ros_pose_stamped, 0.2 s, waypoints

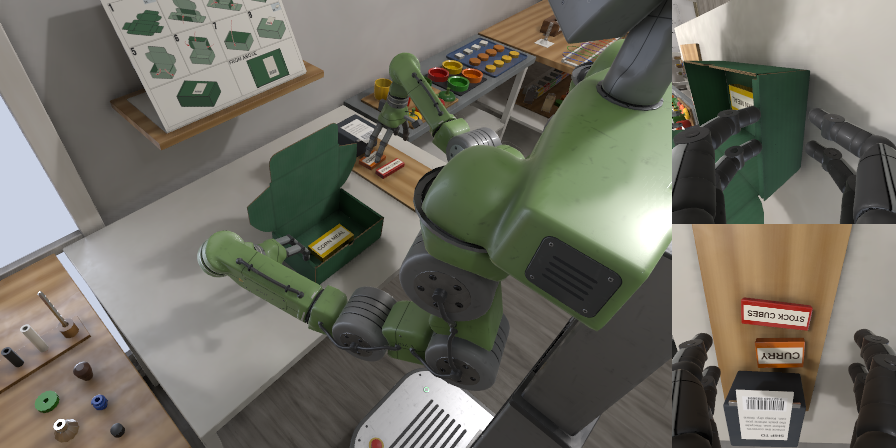R 606 -345 906, 8 2 -100, -10 100 1, 126, tips 18 -75 147, 18 74 147, -18 74 146, -18 -75 147. L 474 147 870, 2 -69 -73, 0 73 -69, 44, tips 18 30 146, 18 -30 146, -18 -30 146, -18 30 147. Base. Camera -51 551 1703, 48 -50 -72, -70 -71 3
right_pose: {position: {x: 0.6058, y: -0.3445, z: 0.9059}, orientation: {x: -0.049, y: 0.998, z: 0.006, w: 0.038}}
right_gripper: {position: 0.1261}
right_thumb: {thumb_x: 0.0182, thumb_y: -0.0754, thumb_z: 0.1466}
right_index: {index_x: 0.0184, index_y: 0.0742, index_z: 0.1465}
right_middle: {middle_x: -0.0184, middle_y: 0.0745, middle_z: 0.1463}
right_ring: {ring_x: -0.0184, ring_y: -0.0751, ring_z: 0.1465}
left_pose: {position: {x: 0.4740, y: 0.1471, z: 0.8701}, orientation: {x: -0.006, y: 0.929, z: -0.370, w: 0.009}}
left_gripper: {position: 0.0441}
left_thumb: {thumb_x: 0.0184, thumb_y: 0.0302, thumb_z: 0.1464}
left_index: {index_x: 0.0184, index_y: -0.0299, index_z: 0.1463}
left_middle: {middle_x: -0.0184, middle_y: -0.0300, middle_z: 0.1465}
left_ring: {ring_x: -0.0184, ring_y: 0.0300, ring_z: 0.1465}
base: {forward: 0.0000, left: 0.0000, turn_left: 0.000}

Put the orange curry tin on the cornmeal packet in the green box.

right_pose: {position: {x: 0.6113, y: -0.3460, z: 0.9007}, orientation: {x: -0.049, y: 0.998, z: 0.002, w: 0.044}}
right_thumb: {thumb_x: 0.0182, thumb_y: -0.0753, thumb_z: 0.1466}
right_index: {index_x: 0.0184, index_y: 0.0740, index_z: 0.1467}
right_middle: {middle_x: -0.0184, middle_y: 0.0742, middle_z: 0.1471}
right_ring: {ring_x: -0.0184, ring_y: -0.0750, ring_z: 0.1466}
left_pose: {position: {x: 0.4714, y: 0.1471, z: 0.8591}, orientation: {x: -0.008, y: 0.933, z: -0.359, w: 0.003}}
left_gripper: {position: 0.0291}
left_index: {index_x: 0.0184, index_y: -0.0138, index_z: 0.1433}
left_middle: {middle_x: -0.0184, middle_y: -0.0190, middle_z: 0.1445}
left_ring: {ring_x: -0.0184, ring_y: 0.0308, ring_z: 0.1466}
base: {forward: 0.0001, left: 0.0000, turn_left: 0.000}
